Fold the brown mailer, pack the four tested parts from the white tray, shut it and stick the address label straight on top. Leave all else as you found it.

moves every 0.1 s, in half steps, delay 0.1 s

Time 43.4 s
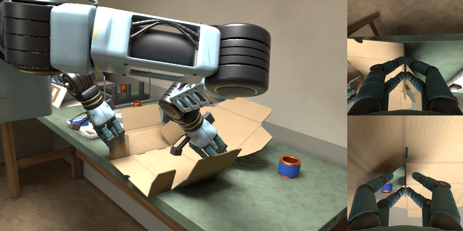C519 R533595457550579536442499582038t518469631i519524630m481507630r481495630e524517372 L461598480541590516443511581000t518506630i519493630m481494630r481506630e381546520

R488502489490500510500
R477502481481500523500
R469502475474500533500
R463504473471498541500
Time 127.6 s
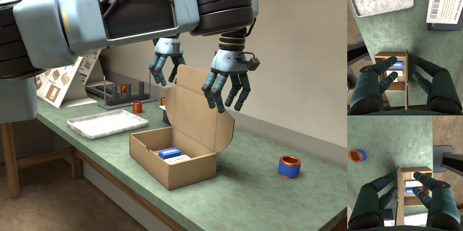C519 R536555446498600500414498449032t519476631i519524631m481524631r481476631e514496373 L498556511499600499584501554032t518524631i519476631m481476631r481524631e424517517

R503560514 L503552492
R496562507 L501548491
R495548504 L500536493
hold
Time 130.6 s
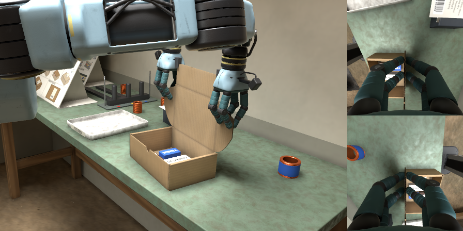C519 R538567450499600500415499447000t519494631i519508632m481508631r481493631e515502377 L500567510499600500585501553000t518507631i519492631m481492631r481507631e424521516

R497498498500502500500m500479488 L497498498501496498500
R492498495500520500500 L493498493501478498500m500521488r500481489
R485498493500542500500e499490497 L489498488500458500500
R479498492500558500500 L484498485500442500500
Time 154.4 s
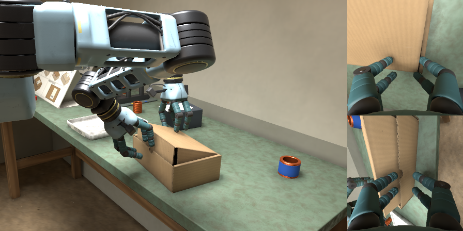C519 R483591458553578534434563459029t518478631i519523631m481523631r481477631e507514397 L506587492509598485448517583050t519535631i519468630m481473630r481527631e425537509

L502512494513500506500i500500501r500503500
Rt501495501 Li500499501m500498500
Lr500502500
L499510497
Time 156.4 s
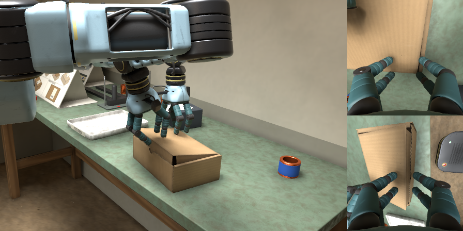C519 R490582458524596515419528449030t519477631i519523631m481523631r481476632e512508386 L506588491505600492447509585050t519535631i519468630m481469631r481532631e428537508

R493538493
R496526495 Li500499501
Rr500501499 Lt500502501i500497501m500495501r500504501
Lt500503500r500504500
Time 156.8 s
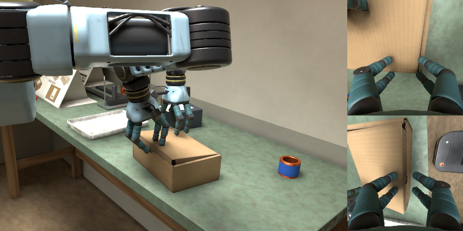C519 R489588457522597514418526449030t519477631i519523631m481523631r481476632e512512386 L506588491504600493447509585051t519534631i519467630m481469631r481532631e428537507

R498502499
Lr500503500
L498500499500500500500r500503500
Rt500501500 Lt499502501
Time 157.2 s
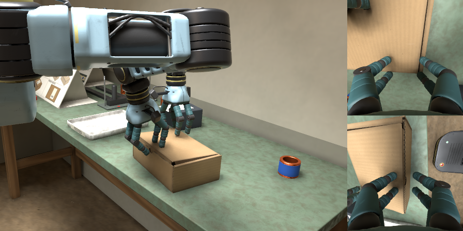C519 R489589457522597514418526449030t519476631i519523631m481523631r481477631e512512386 L506588491504600493447508585055t519536631i519464631m481465632r481535631e428537507

Lr500504501
hold
Lr500501501
Lr500501500
Rt500501499 Lt500501500
Lt500499500
hold
Lt501499500
Rt500500501
Rr500500501 Lt501498500
Rt500499501
Lt500498499
L498500499
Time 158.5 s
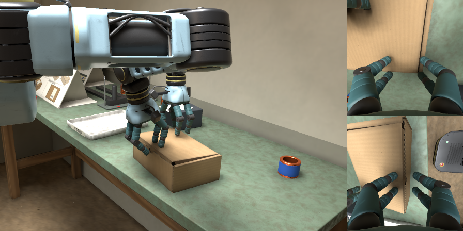C519 R489589457522597514418526449030t519477631i519523631m481523631r481477631e512512386 L506588491504600493447508585055t519536631i519464631m481465632r481536631e428537507

R498506499 L498494499r500502500
R498512499 L498484499
R498518499r500500499 L498474499
R498518499 L498468499t500501501r500499500
R497516498 L498472499r500499500
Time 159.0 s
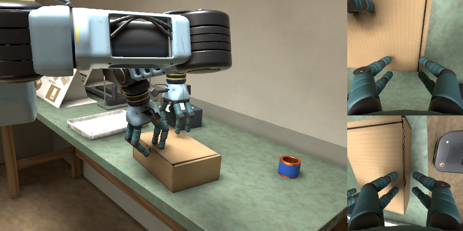C519 R489590457522597514418526449030t519477631i519523631m481523631r481477631e512513386 L506586491504600493447508585054t519535631i519464631m481465632r481537631e428536508

hold
hold
hold
Rt500501499
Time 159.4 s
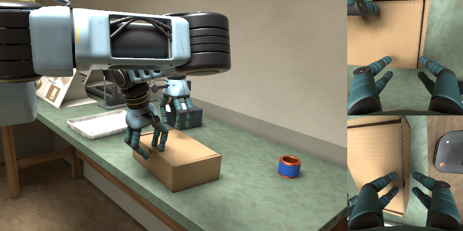C519 R489592457522597514418526449030t519476631i519523631m481523631r481477630e512514387 L506584491504600493447508584055t519536631i519464631m481465632r481537631e428535508

hold
Ri500499500m500499500 Lt500499500i500501500m500501500r500499500
R499490497t500504500i500496500m500495500r500504501 L493484507504508498500t500488500i500512500m500512500r500488500
R499472497 L483464523511520498500
R501452498t500504500i500496500 L472452544518536495500t500492500i500507500m500507500r500492500
R504436498i500496499m500495499r500504499 L461454561525548494500t500495498i500508498m500509498r500492498
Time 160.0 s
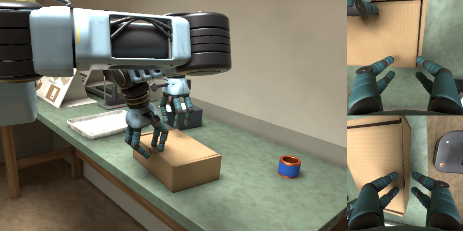C519 R489591457522597514418526449025t519479631i519520631m481520631r481479631e512513386 L506582492505600494450507586039t519528632i519472631m481472632r481529631e428534509

R519432493501500503500t500508498i500487496m500487496r500513496 L454464573529558495500t500498500i500503500m500503500r500496500
R536436488498502506500t500503500i500496499m500495499r500506499 L450472579532564494500t500494498i500509498m500510497r500492498
R561446479499504509500t500507498i500489497m500489496r500512496 L450476582533566493500t500501500i500500501m500501500r500501500
R578458474499506513500t500497501i500506502m500507502r500494502 L450478582533566493500t500501500m500498500r500501500
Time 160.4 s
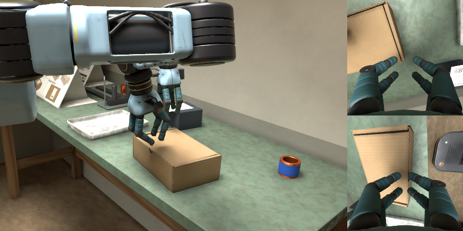C519 R491582456521597514418525449011t519485630i519512629m481511629r481488629e513509383 L500576503508599506475496597028t519523631i519478631m481479631r481522630e421531516

R590466470500508514500 L449480581533566493500t500502501i500497501r500502501
R597472467501508517500 L449480581535566494500
R600476466501510517500t500498501 L449480581535566494500
R600476466499508516500e508498443 L448478583535566494500
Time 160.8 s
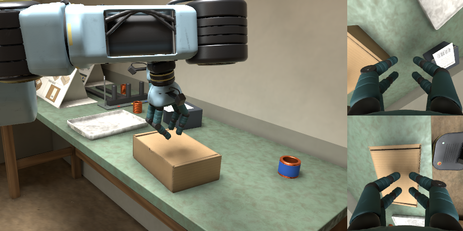C519 R503576453514598513414519452017t519483631i519516630m481516631r481484631e516507373 L493573516517597519509480598030t519523631i519477631m481477631r481523631e409528523

R600478466500508514500e505496456 L449478581533568493500
R600476466500508514500 L447478583533568493500
R598478465500508514500 L447480583533568493500
R598476465499510516500 L447480583533566493500
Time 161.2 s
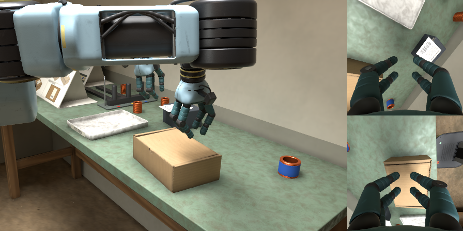C519 R518572448506599513411511456020t519482631i519518631m481518631r481483631e517507365 L486570529529592527540463584030t519523631i519477631m481477631r481523631e394525527

R600478466499510516500 L447478583535566494500
R600478466501508517500 L447478583535566494500
R582482472501506513500 L456482569529554495500
L471488546519536496500
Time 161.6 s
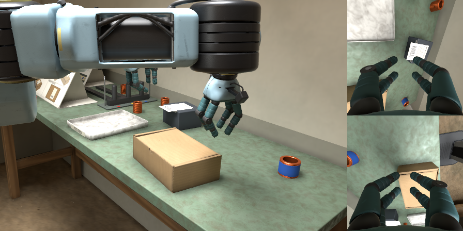C519 R533569443498599512408503460020t519482631i519518631m481518631r481482631e517508362 L478567541542585530563448558030t519523631i519477631m481477631r481523631e378521528

R524494489
R508498495500502500500
R502498497
hold
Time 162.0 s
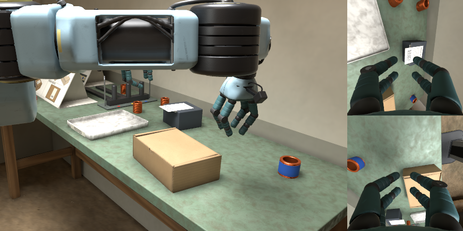C519 R540568441494599513408500461020t519482631i519518631m481518631r481482631e517508361 L475565547549582530570443543030t519523631i519477631m481477631r481523631e371519527

hold
B496497499
B486491497
B477486496
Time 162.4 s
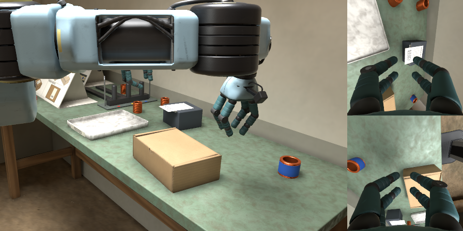C519 R539568440494599513408500462020t519482631i519518631m481518631r481482631e517508361 L475566547549582529570443543030t519523631i519477631m481477631r481523631e371519527

B475485496
B484490497
hold
hold
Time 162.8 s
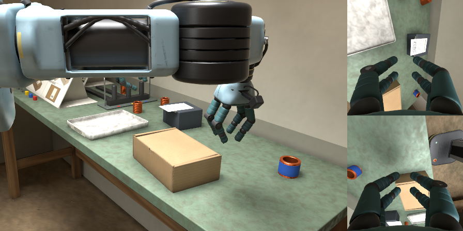C519 R534567427495599514407501463020t519482631i519518631m481518631r481482631e512508350 L471563535550582530570442541030t519523631i519477631m481477631r481523631e368519518

hold
hold
hold
hold
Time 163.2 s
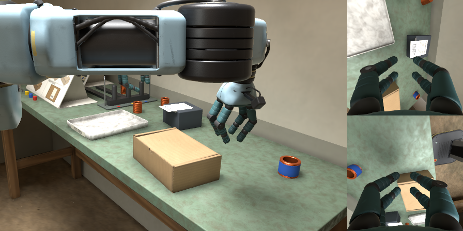C519 R536568431495599512407500463020t519482631i519518631m481518631r481482631e512508351 L473566538549582529571443542030t519523631i519477631m481477631r481523631e369519518

hold
hold
hold
hold
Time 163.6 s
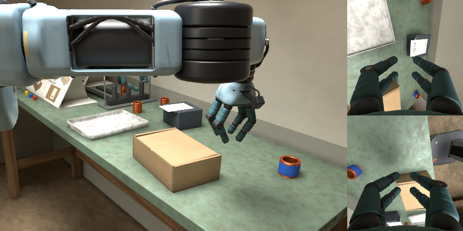C519 R536568430495599513407500463020t519482631i519518631m481518631r481482631e512508351 L472565537549582529571443542030t519523631i519477631m481477631r481523631e368519518

hold
hold
hold
hold
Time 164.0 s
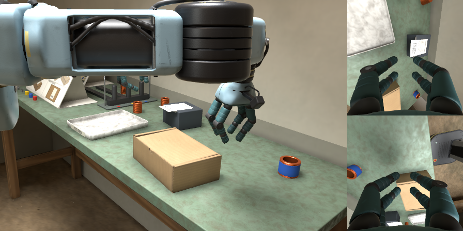C519 R535568430495599513407500463020t519482631i519518631m481518631r481482631e512508351 L472565537549582529570443542030t519523631i519477631m481477631r481523631e368519518

Le503512499
Le504524498
Le506542494
Le508556491
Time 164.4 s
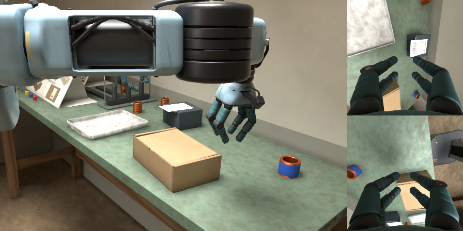C519 R536568430495599513407500463020t519482631i519518631m481518631r481482631e512508351 L472565537549582529571443542030t519523631i519477631m481477631r481523631e368520518

Le510566487
Le512574484
Le516584477
Le523594470
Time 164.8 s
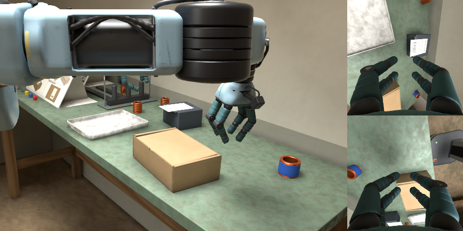C519 R536568430495599513407500463020t519482631i519518631m481518631r481482631e512508351 L472565537549582529571443542030t519523631i519477631m481477631r481523631e369528516

Le531604461
Le541608453
Le553612441
Le564610431
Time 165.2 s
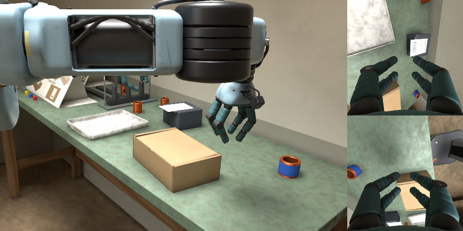C519 R536568430495599513407500463020t519482631i519518631m481518631r481482631e512508351 L472565537549582529571443542030t519523631i519477631m481477631r481523631e373543512

Le574606421
L503510502506498490500e556594417
L515528509517498473500e517582416
L527546517527498456500e476572417
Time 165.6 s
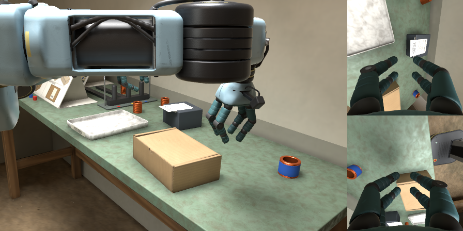C519 R536568430495599513407500463020t519482631i519518631m481518631r481482631e512508351 L473566537551581529569441541030t519523631i519477631m481477631r481523631e382559501

L535560524535498444500e454564415
L538568526536498445500
L539574524533500450500
L538578521527500460500
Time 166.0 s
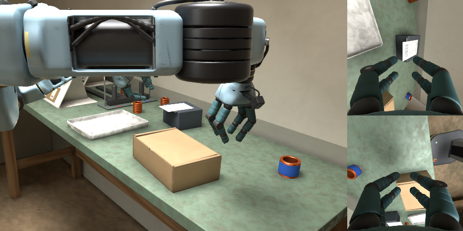C519 R536568430495599513407500463020t519482631i519518631m481518631r481482631e512508351 L478575541569560541551420531030t519523631i519477631m481477631r481523631e377569489

L538578519520500468500
L532564513514500478500
L522540506
L513518501
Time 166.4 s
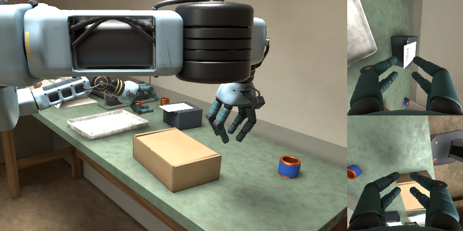C519 R536568430495599513407500463020t519482631i519518631m481518631r481482631e512508351 L484586545577545546538410523030t519523631i519477631m481477631r481523631e376573481

hold
hold
hold
hold
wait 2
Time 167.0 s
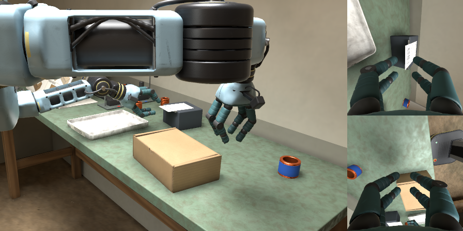C519 R536568430495599513407500463020t519482631i519518631m481518631r481482631e512508351 L485588545578542546536409522030t519523631i519477631m481477631r481523631e377574480

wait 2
L516510508
L532520517
L542524524
L542518524
L537510523
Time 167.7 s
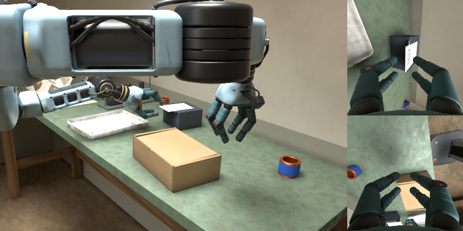C519 R536568430495599513407500463020t519482631i519518631m481518631r481482631e512508351 L488590547578542546536409522030t519523631i519477631m481477631r481523631e380573482

L532502520
L522500514
hold
hold
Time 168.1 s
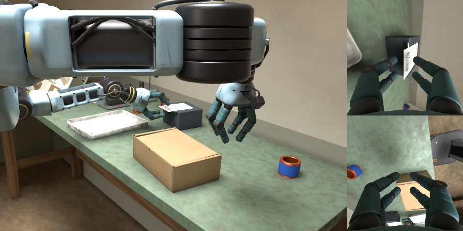C519 R536568430495599513407500463020t519482631i519518631m481518631r481482631e512508351 L494591551578542546536409522030t519523631i519477631m481477631r481523631e386572484

L501498498
hold
hold
Lt500495500i500505500m500504500r500495500
hold
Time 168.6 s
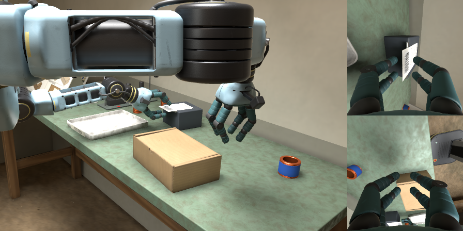C519 R536568430495599513407500463020t519482631i519518631m481518631r481482631e512508351 L495591551578542546536409522030t519523631i519477631m481477631r481523631e387572484

Lt500495500i500505500m500504500
L498498499t500495500i500505500m500504500r500495500
Lt500495500i500505500m500504500r500496500
Lt500495500i500505500m500504500r500496500
